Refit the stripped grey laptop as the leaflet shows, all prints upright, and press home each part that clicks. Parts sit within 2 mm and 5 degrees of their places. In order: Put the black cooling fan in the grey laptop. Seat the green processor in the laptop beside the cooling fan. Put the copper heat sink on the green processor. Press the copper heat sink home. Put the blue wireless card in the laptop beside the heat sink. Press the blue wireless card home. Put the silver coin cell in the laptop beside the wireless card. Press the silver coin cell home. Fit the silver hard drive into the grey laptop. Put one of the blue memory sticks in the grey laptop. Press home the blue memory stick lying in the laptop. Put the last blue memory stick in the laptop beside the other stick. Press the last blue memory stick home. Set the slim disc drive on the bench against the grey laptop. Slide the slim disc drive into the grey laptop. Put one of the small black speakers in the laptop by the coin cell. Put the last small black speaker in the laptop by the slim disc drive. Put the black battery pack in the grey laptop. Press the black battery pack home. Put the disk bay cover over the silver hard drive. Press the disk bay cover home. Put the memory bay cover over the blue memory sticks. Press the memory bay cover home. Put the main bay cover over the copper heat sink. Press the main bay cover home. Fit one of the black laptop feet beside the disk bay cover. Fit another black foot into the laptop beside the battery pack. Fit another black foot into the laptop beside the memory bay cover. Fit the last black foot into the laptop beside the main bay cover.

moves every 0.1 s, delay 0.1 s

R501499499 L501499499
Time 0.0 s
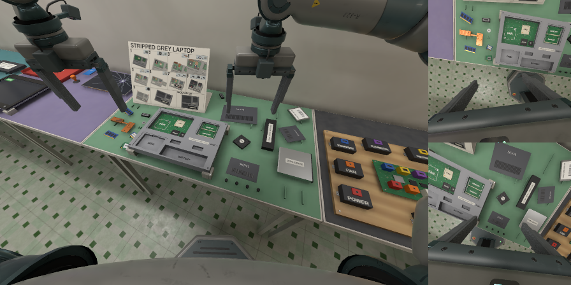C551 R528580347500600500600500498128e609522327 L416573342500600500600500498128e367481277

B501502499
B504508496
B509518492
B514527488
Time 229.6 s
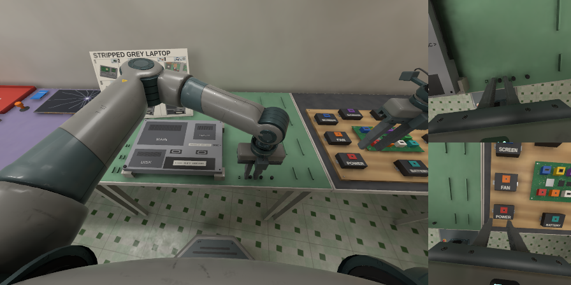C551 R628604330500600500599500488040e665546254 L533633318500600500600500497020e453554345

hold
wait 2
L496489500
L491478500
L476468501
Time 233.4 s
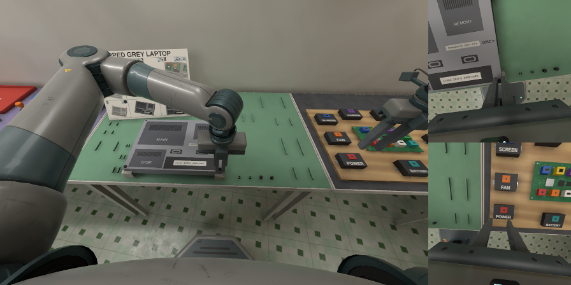C551 R628604330500600500599500488040e665546254 L504622320500600501600500497009e424547345

L499517499
L499517499499500500500
hold
L499511499
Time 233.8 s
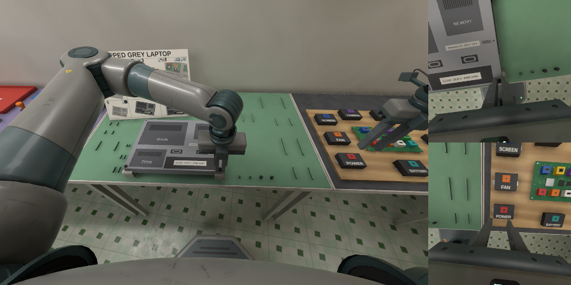C551 R628604331500600501599500488040e665547255 L505623320500600501600500497010e424548346

L499505499
L499502499
L499500499
L499499499
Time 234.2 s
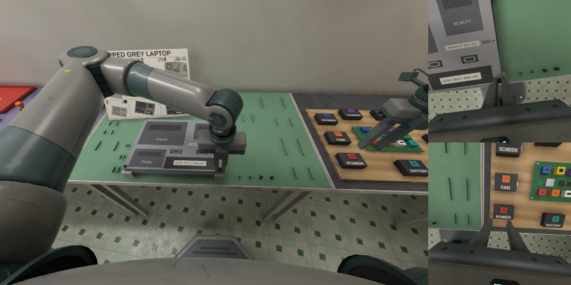C551 R628604331500600500599500488040e665546254 L504622320500600500600500497010e424548345

hold
hold
hold
L499499499500500500512
hold
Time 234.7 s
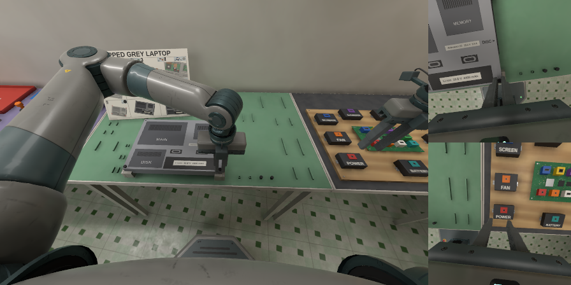C551 R628604330500600500599500488040e665546254 L504622319500600500600500497013e424548345

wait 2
L500498499
L500493499
L499488499
L499486499
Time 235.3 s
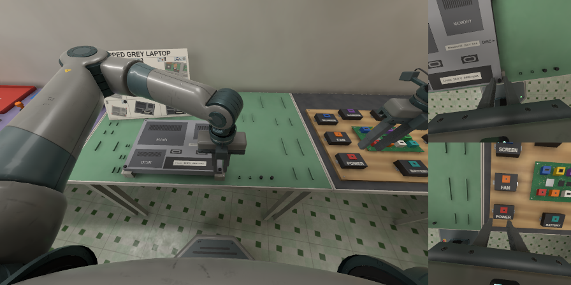C551 R628604330500600500599500488040e665546254 L504622319500600500600500497022e424547345

L499487499
hold
hold
hold
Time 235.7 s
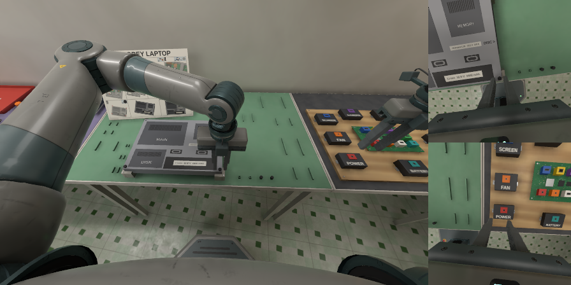C551 R628604330500600500599500488040e665546254 L504618319500600500600500497022e424544345

L499499499
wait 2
L510499498
L523499498
L542498497e544499504
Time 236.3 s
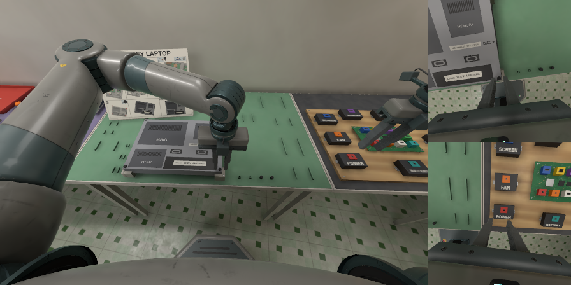C551 R628604330500600500599500488040e665546254 L505617319500600500600500497022e424544345

L556498496e559497502
L564498495
L565500495
L558500496
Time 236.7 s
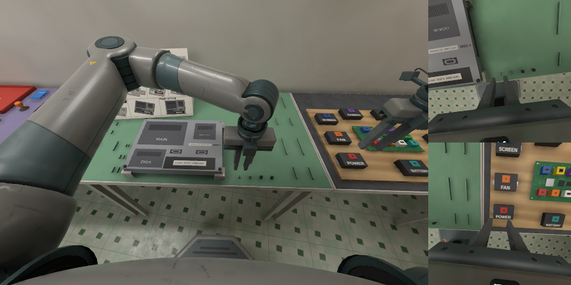C551 R628604330500600500599500488040e665546254 L524616318499600499600501497022e442543346

L549502496
L535503497
L523505497
L512505499
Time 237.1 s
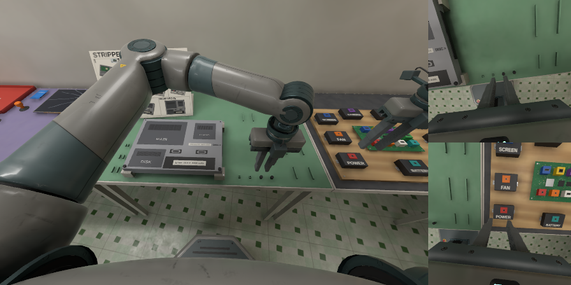C551 R628603330500600500599500488040e664546254 L540617317499600499600501497022e459544344

L505504499
hold
L499501499500500499500
L499500499
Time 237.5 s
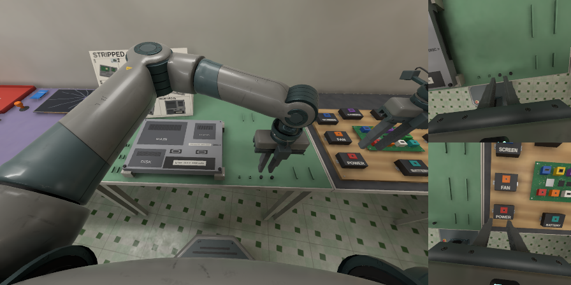C551 R628603330500600500599500488040e664546254 L543619317500600500600500497022e462545344

hold
hold
L499508499501500500500
L499518498
L499527498
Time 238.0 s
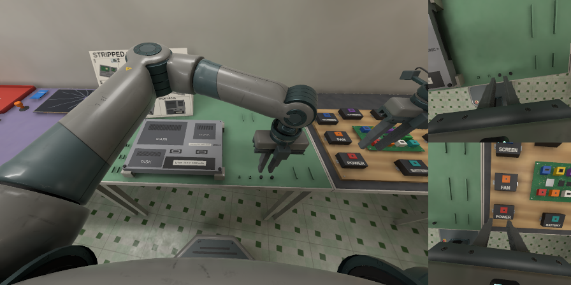C551 R628603330500600500599500488040e664546254 L543619317500600500600500497022e462546344

L500530498
L500526499
L499520499
L499511499
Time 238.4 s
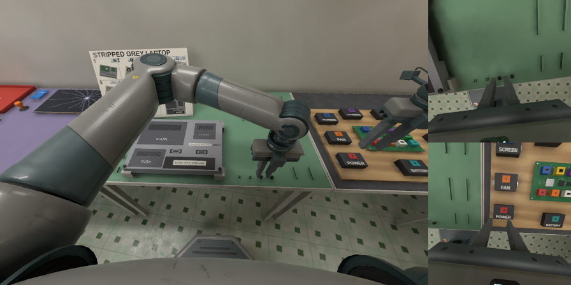C551 R628603330500600500599500488040e664546254 L543629317500600500600500497022e463552344

L499505499
hold
hold
hold
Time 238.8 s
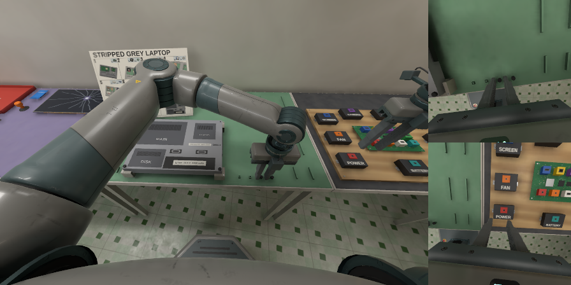C551 R628603330500600500599500488040e664546254 L543632317500600500600500497022e463554344

L499499499500500500478
hold
hold
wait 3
L497489503
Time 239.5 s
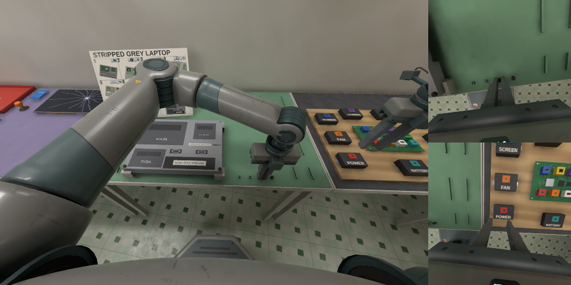C551 R628603330500600500599500488040e664546254 L543632317500600500600500497009e463554344

L493479510
L484471526e477480505
L475471541e466479506
L467476554e458482506
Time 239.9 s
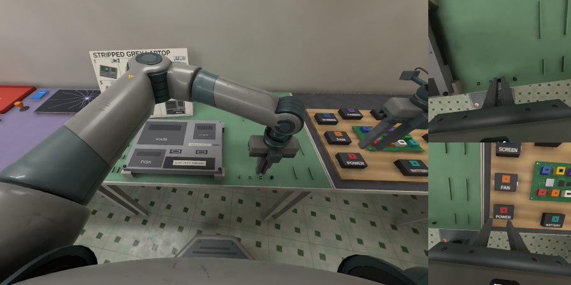C551 R628604330500600500599500488040e664547254 L540626322500600500600500497009e460551344

L463483560
L461487563
L461490564
L461491564
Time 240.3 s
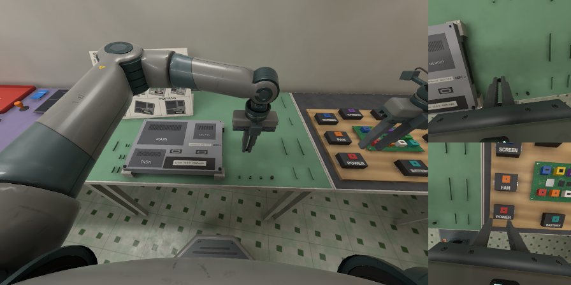C551 R628604330500600500599500488040e665546254 L528620342500600500600500497009e445546346

L461491564501500500500
L462492563e474495499
L464492560
L468493553
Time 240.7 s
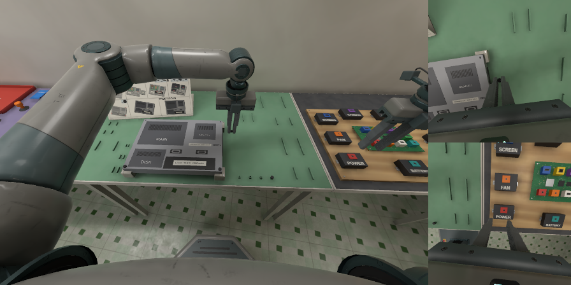C551 R628604330500600500599500488040e665546254 L517618361500600499600500497009e433545346

L473496544
L481502530
L488507517
L494507507
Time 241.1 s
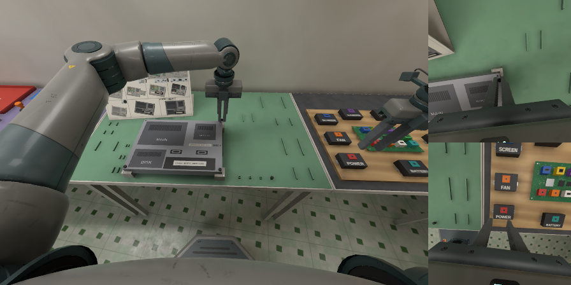C551 R628604330500600500599500488040e665546254 L507618378500600500600500497009e428545345

L497504502
hold
hold
hold
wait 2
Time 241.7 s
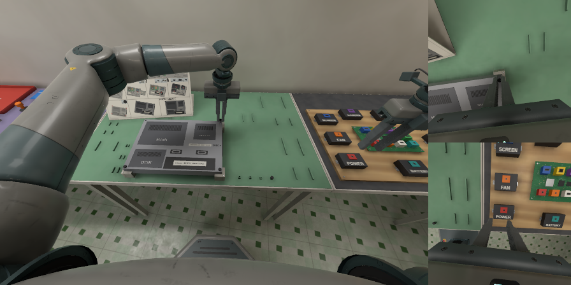C551 R628604330500600500599500488040e665546254 L506619379500600500600500497009e428547345

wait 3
L499500498
L500501498
L500502498
L500503499
L499504499
L499504499
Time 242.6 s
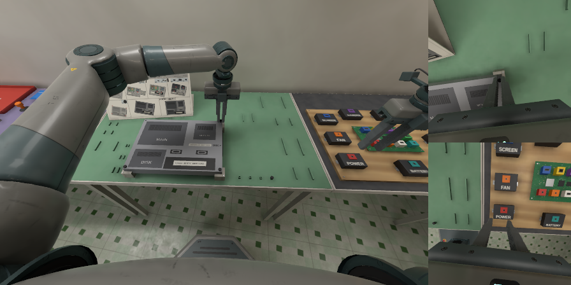C551 R628604330500600500599500488040e665546254 L506620379500600500600500497009e428547345

L499504499
L499503499
hold
hold
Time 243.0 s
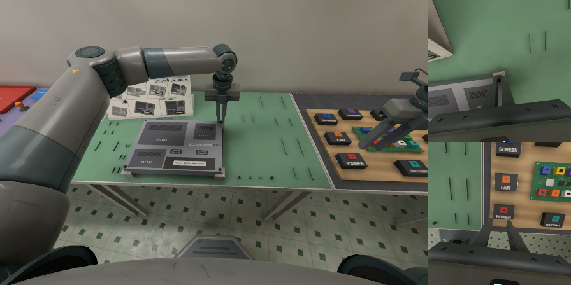C551 R628604330500600500599500488040e665546254 L506622379500600500600500497009e428548345

L499502499
L499504499
L499507499
L499510499
L499513499
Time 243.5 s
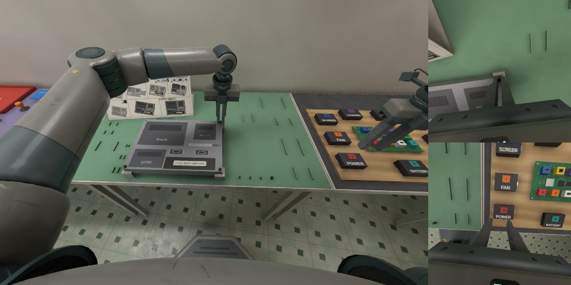C551 R628604330500600500599500488040e665546254 L506622379500600501600500497009e428548346

L499516499
L499517499
L499516499
L499511498
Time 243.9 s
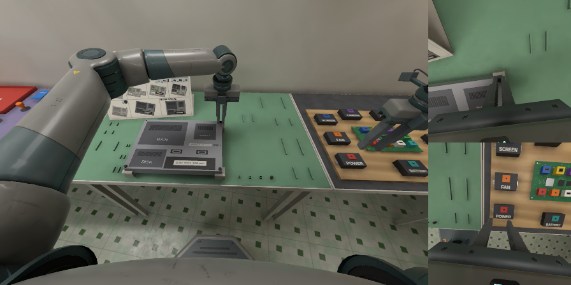C551 R628604331500600501599500488040e665547255 L506622380500600501600500497009e428549347

L499506498
L499502498
L499500498
L499499498
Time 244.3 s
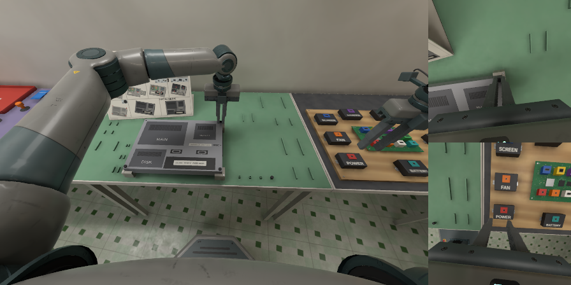C551 R628604331500600500599500488040e665546255 L506622380500600500600500497009e428549346

hold
hold
hold
L499499499500500500512
hold
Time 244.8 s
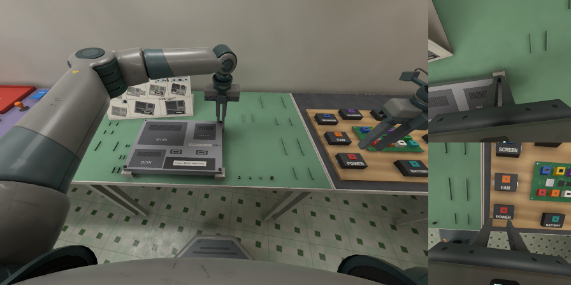C551 R628604330500600500599500488040e665546254 L506622379500600501600500497009e428549345

L499499499
hold
L499496499
L499491499
L500486499e503491500
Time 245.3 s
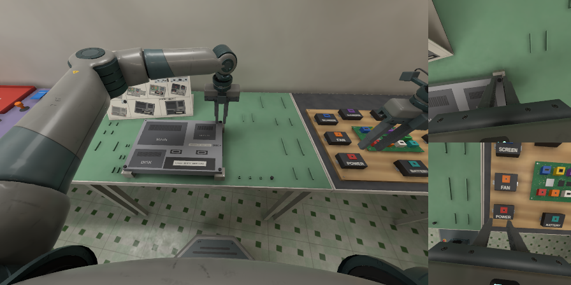C551 R628604330500600500599500488040e665546254 L506622379500600500600500497021e428549345

L499485499e502491500
L499489499e502493500
L499494499e502497500
hold
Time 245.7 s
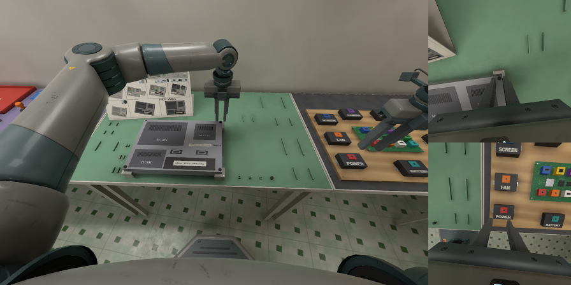C551 R628604330500600500599500488040e665546254 L506618379500600500600500497021e428546345

hold
hold
hold
L506499489
L514499479
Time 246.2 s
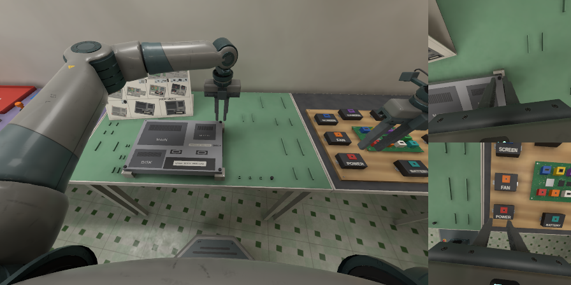C551 R628604330500600500599500488040e665546254 L506618379500600500600500497021e428545345

L526499463
L534498452
L541498443
L543498440e535497501
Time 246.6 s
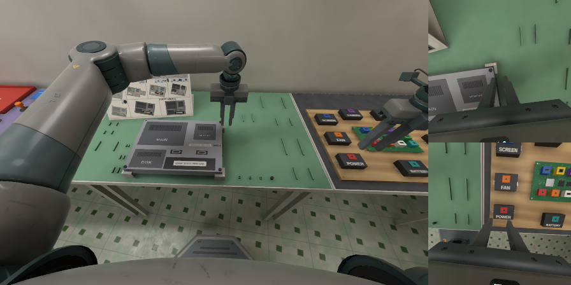C551 R628604330500600500599500488040e665546254 L514617369500600501600500497021e432545346

L544499438e538498500
L543499438e542497498
Re499503503 L543499438e545498497
L543498439
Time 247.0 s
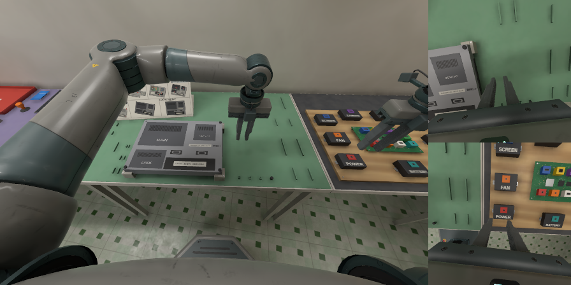C551 R628605330500600500599500488040e665547254 L528618349500600501600500497021e444544346

L543498440
L541500442
L536501449
L530502458
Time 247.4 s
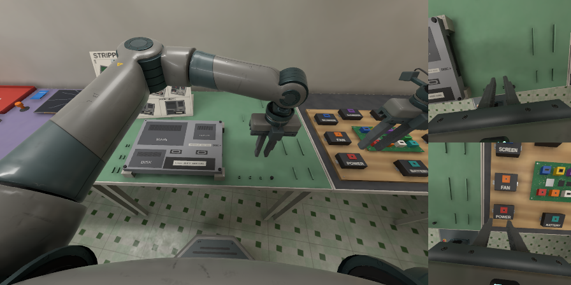C551 R628604330500600500599500488040e665546254 L543617330500600501600500497021e460543344

L521504469
L514505479
L507505488
L502504495
